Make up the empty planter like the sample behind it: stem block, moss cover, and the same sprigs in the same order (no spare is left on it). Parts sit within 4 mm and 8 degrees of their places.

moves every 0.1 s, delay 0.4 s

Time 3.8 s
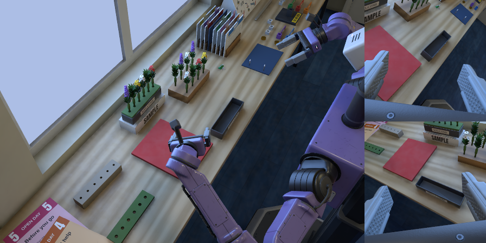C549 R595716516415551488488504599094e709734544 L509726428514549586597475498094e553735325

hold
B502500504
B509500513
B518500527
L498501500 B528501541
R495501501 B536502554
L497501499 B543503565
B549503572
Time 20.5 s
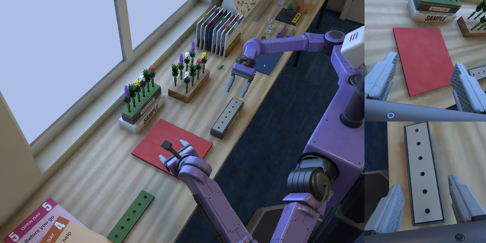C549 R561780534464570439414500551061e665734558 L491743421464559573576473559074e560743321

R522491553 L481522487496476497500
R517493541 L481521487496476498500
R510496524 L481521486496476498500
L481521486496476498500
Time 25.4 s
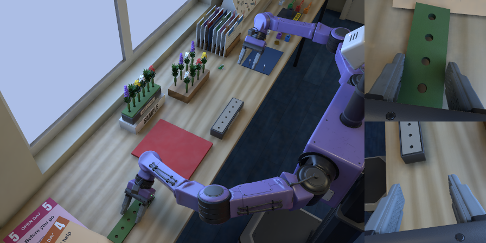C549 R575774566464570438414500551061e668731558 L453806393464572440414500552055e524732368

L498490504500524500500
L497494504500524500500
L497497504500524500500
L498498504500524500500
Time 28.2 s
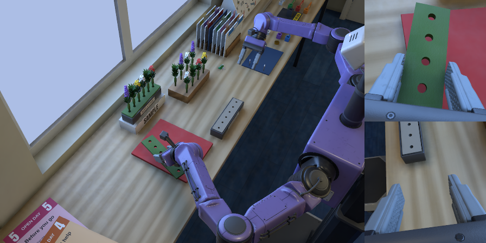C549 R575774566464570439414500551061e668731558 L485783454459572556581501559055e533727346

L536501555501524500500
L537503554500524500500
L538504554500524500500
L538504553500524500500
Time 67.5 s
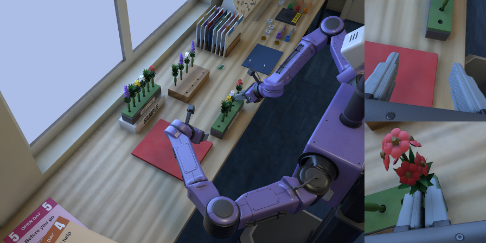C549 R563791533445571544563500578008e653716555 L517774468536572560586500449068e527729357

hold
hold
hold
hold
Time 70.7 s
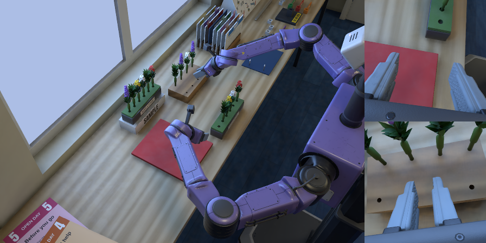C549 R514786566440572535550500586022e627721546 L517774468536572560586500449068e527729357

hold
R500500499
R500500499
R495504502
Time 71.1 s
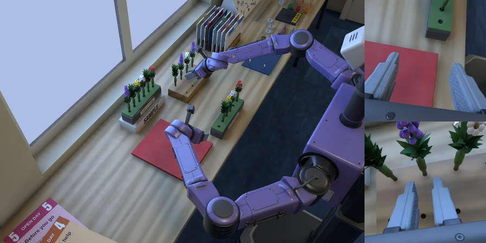C549 R508787565440571536551500586022e622723543 L517774468536572560586500448068e527729357

R486511507
R478516512
R474515515
R479510512
R488505507
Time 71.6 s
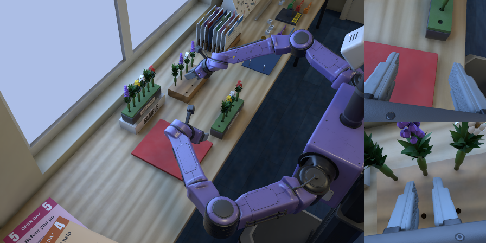C549 R507787566440571536551500586022e620725542 L517774468536572560586500449068e527729357

hold
hold
hold
R500499501500500501485
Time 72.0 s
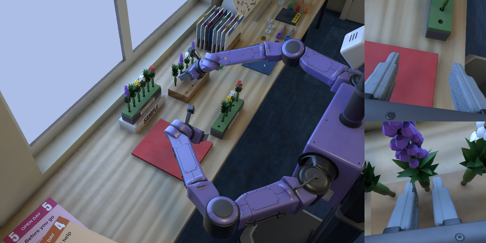C549 R499792570440571536551500586022e612732536 L517774468536572560586500449068e527729357

hold
hold
hold
hold
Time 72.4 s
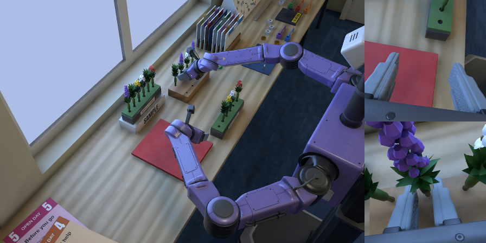C549 R499792570440571536551500586022e612733536 L517774468536572560586500449068e527729357

R500500499500500500497
hold
hold
hold
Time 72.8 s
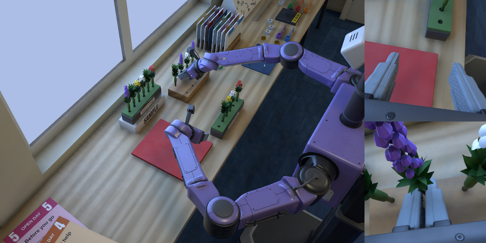C549 R499792571439571536551500586009e612733536 L517774468536572560586500448068e527729357

R500489500
R500478500
R500465500
R502460499
R507455494500502500500
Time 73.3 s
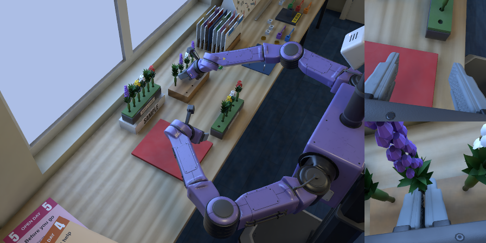C549 R499792570439571536551500586008e613732536 L517774468536572560586500448068e527729357

R514455486500504500500
R520464470
R524476456
R526488444500501499500
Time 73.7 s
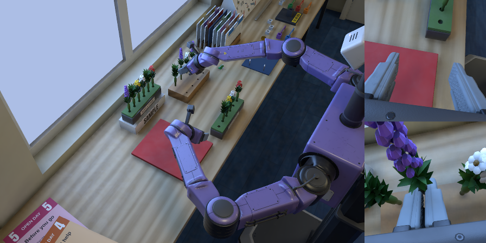C549 R499781570439570536551500586008e615725537 L517774468536572560586500448068e527729357

R526494438
R526497436500500499500
R526498435
R526498435500499500500
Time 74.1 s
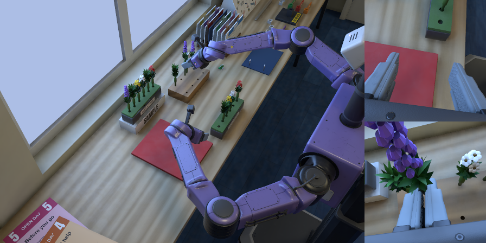C549 R507768557440570538554500584008e622713540 L517774468536572560586500448068e527729357

R526498434
R526498434499499500500
R526499434499499499500
R527500435499498499500
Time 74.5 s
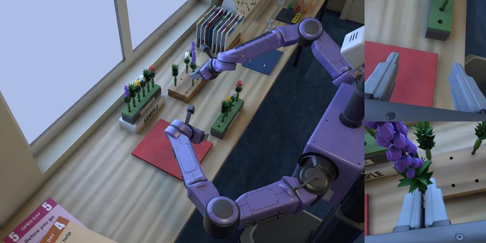C549 R514767537440570539554500584008e625705539 L517774468536572560586500448068e527729357

R529503437
R535513446
R539524458500499500500
R534531473
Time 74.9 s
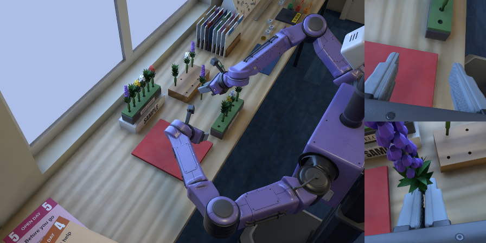C549 R523766515440570538553500585008e624699535 L517774468536572560586500448068e527729357

R525531485
R513522494
hold
hold
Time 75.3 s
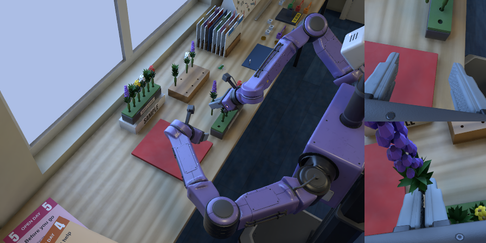C549 R535771497439570537552500585008e621696531 L517774468536572560586500448068e527729357

hold
hold
R500504500
R500509500
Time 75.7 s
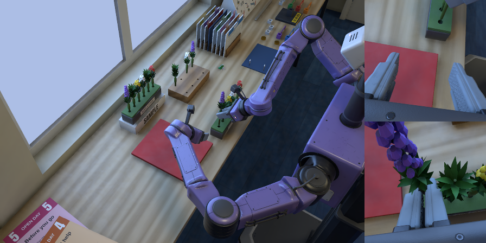C549 R540778494439570537552500586008e620698531 L517774468536572560586500448068e527729357

R500513499
R500512500
R500512500
R501511500
hold
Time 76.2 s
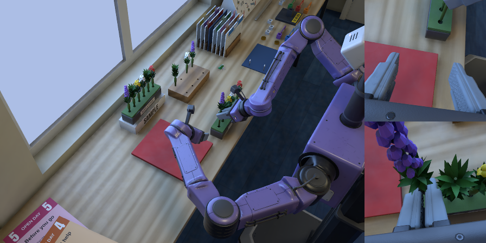C549 R540780494439570537552500586008e619699530 L517774468536572560586500449068e527729357

R500503500
hold
R500500500
hold
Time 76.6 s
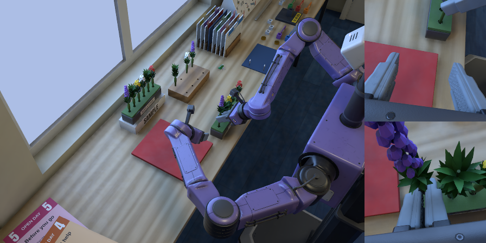C549 R540784494439570537552500586008e617701530 L517774468536572560586500449068e527729357

R500501500
R500505500
R500510500
R501514500501499500500
R501515500
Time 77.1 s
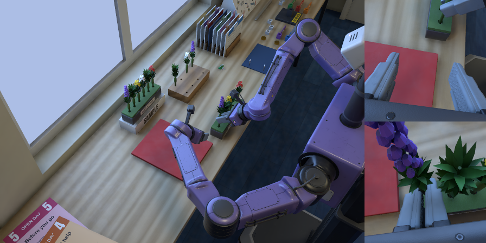C549 R540785494439570537552500586008e617701530 L517774468536572560586500449068e527729357

R501515500
R500514499
hold
R500505500500500500505
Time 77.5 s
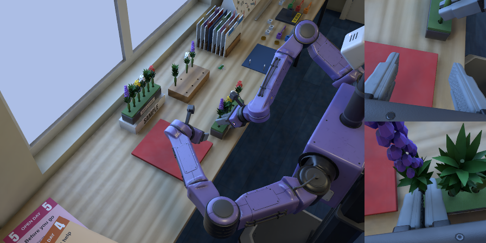C549 R540789494439570537551500586008e615703530 L517774468536572560586500449068e527729357

hold
hold
hold
hold
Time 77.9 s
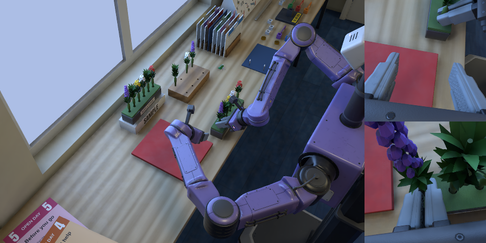C549 R540792494439570537551500586013e614705529 L517774468536572560586500449068e527729357

hold
hold
hold
R512497493500500500504
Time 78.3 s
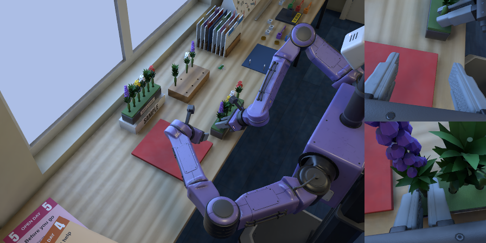C549 R540793494439570537551500586013e614706529 L517774468536572560586500449068e527729357

R523493488
R532482486
R532470492500501500505
R529456500
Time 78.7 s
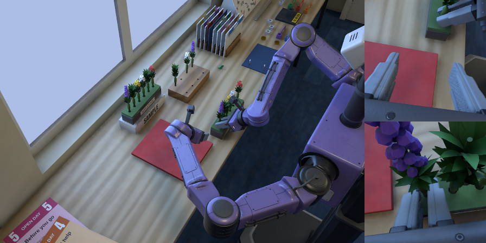C549 R540793494439570537551500586017e614705529 L517774468536572560586500449068e527729357

R525446508499501499500
R515441519499501499500
R503442530499502499500
R490448539500502499500
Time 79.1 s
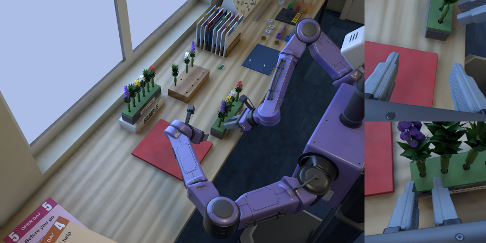C549 R552781491439570537551500586022e620698530 L517774468536572560586500448068e527729357

R479455545
R469471549
R462488550
R457508549
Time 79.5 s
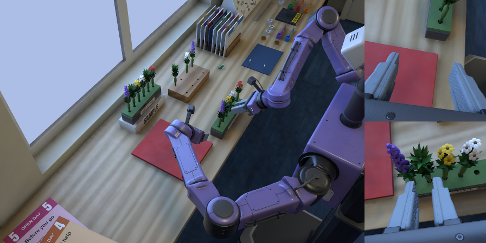C549 R554764499440571537553500585022e636691537 L517774468536572560586500448068e527729357

R455522545
R454530542
R455533540500499501500
R455533540
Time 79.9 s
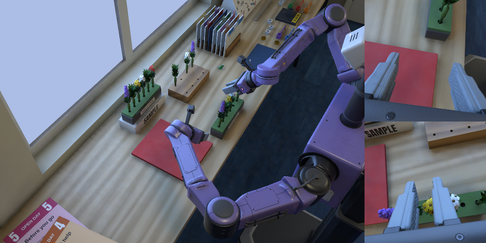C549 R542758516441572537553500585022e640694542 L517774468536572560586500449068e527729357

R455533540
R454534540501499501500
R454534540
R455533539501498501500
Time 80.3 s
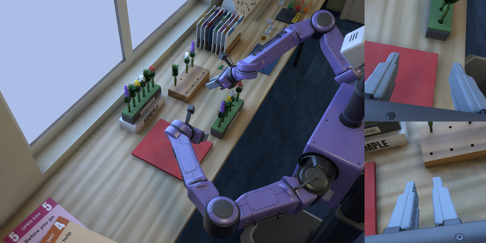C549 R527768530441572537553500585022e632703543 L517774468536572560586500449068e527729357

R458531537
R467525529
R477518520
R487509509
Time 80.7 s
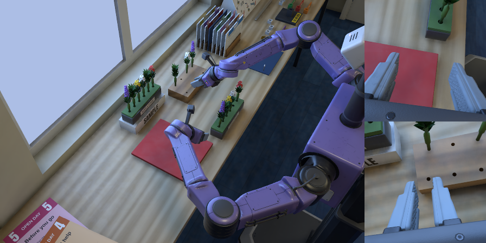C549 R509781546440571536552499586022e622715541 L517774468536572560586500449068e527729357

hold
hold
hold
R500500500
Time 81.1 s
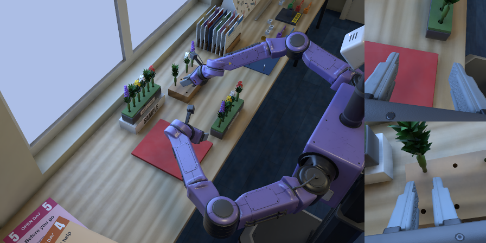C549 R502787553440571536551500586022e615724538 L517774468536572560586500449068e527729357

R499501501
R491507506
R482513510
R475516514
R475513514
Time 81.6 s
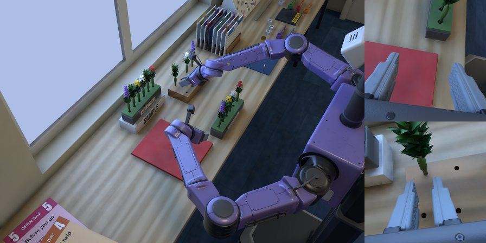C549 R501787554439571536551500586022e615724537 L517774468536572560586500448068e527729357

R483508510
hold
hold
hold
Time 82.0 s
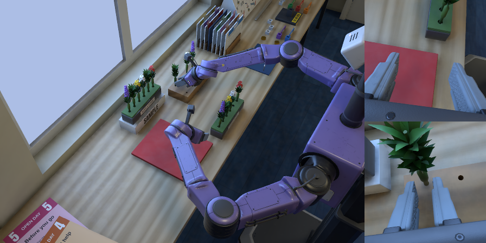C549 R494791558440571536551500586022e608732531 L517774468536572560586500449068e527729357

hold
R500500500500500500485
hold
hold
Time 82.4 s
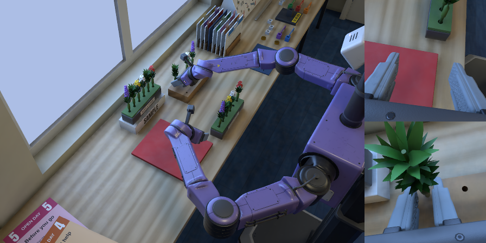C549 R492792559439571536551500586022e606734529 L517774468536572560586500448068e527729357

hold
hold
hold
R500489500
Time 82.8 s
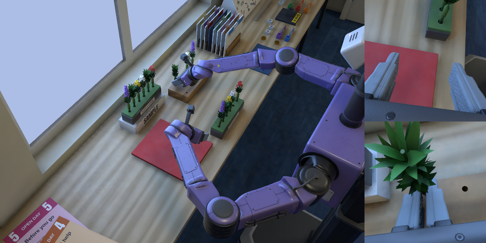C549 R492792559439571536551500586009e607734529 L517774468536572560586500448068e527729357

R500477500
R500464500
R501459499
R509456495500499500500
R519457490499498500500
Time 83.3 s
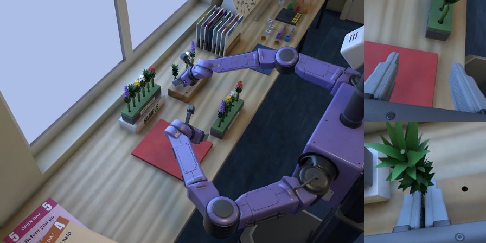C549 R492789559439571536551500586009e607732529 L517774468536572560586500448068e527729357

R534465483
R548476477
R557487472
R562494471
